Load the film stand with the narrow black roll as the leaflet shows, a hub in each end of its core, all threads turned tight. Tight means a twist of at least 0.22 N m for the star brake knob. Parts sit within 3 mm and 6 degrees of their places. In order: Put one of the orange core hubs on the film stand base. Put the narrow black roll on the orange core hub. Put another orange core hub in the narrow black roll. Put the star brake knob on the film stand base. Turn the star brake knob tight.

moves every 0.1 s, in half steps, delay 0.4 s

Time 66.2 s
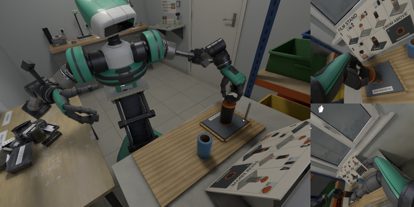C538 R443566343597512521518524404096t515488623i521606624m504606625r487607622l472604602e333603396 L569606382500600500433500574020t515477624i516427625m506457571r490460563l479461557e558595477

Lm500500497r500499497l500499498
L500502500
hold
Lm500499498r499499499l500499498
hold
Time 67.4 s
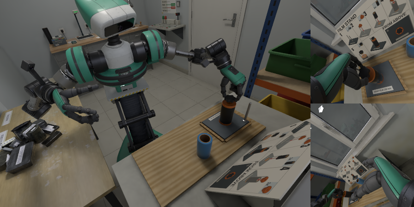C538 R443566343597512521518524404096t515488623i521606624m504606625r487607622l472604602e333603396 L569606382500600500438500578021t515477624i515427625m506455563r490458556l478458551e559594479

L499502499499540501500
L500502497500540500500
L499502499500540500500
L499502499500540500500
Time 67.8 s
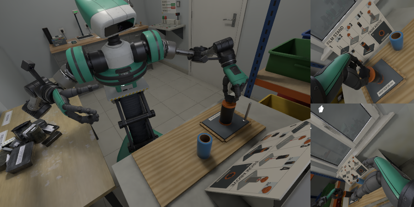C538 R443566343597512521518524404096t515488623i521606624m504606625r487607622l472604602e333603396 L569606382500600500471500596021t515477624i515427625m506455563r490457556l478458551e559593482

L499502499501540501500
L499502499501540501500
L499502499500540500500
L499502499499540501500
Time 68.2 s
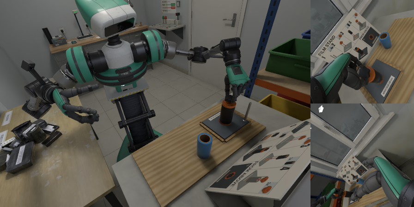C538 R443566343597512521518524404096t515488623i521606624m504606625r487607622l472604602e333603396 L569606382501600500499500600021t515477624i515427625m506455563r490457556l478458551e559594481

L499502499499540501500
L499502499501540501500
L496502499501540501500
L496502499500540500500
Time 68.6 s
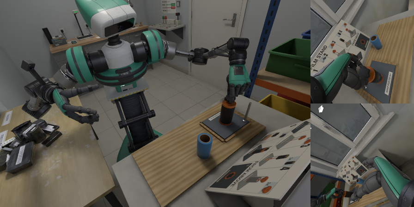C538 R443566343597512521517524404096t515488623i521606624m504606625r487607622l472604602e333603396 L569606382501600500527500596021t515477624i515427625m506455563r490457556l478458551e558595476

L496502499500540500500
L496502499500540500500
L496502499500540500500
L496502499501540501500
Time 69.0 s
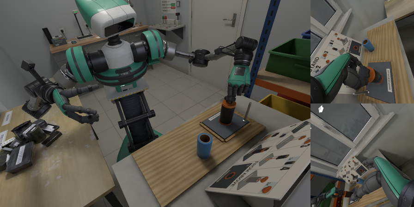C538 R443566343597512521517524404096t515488623i521606624m504606625r487607622l472604602e333603396 L569606382500600500550500587021t515477624i515427625m506455563r490457556l478458551e558595471

L496502499501540501500e500484467
L496502499500540500500e502476474
L497502500500540500500e502474477
L497502500500536500500
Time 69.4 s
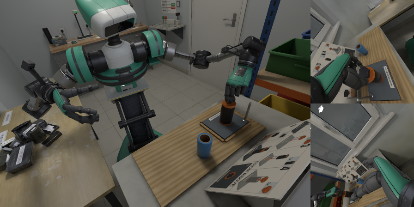C538 R443566343597512521517524404096t515488623i521606624m504606625r487607622l472604602e333603396 L569606382501600499572500570021t515477624i515427625m506455563r490457556l478458551e558595464

L497502500501524501500e500486486
hold
hold
hold
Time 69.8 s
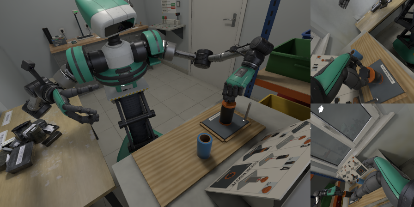C538 R443566343597512521517524404096t515488623i521606624m504606625r487607622l472604602e333603396 L569606382500600500590500544021t514478624i515428625m506455563r490457556l478458551e558589457

L494502500500516500500
L494502500500532500500e498484479
L494502500500540500500e499472475
L494502500500540500500e502462477
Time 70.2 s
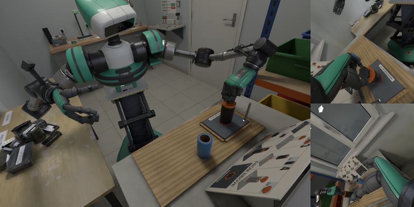C538 R443566343597512521517524404096t515488623i521606624m504606625r487607622l472604602e333603396 L569606382500600500593500538021t514478624i515428625m506455563r490457556l478458551e558588456

L494502500500540500500e502452483
L494502500501540501500e502442483
L494502500501540501500e499442480
L494502500500540500500t503473493i502519495e497444480
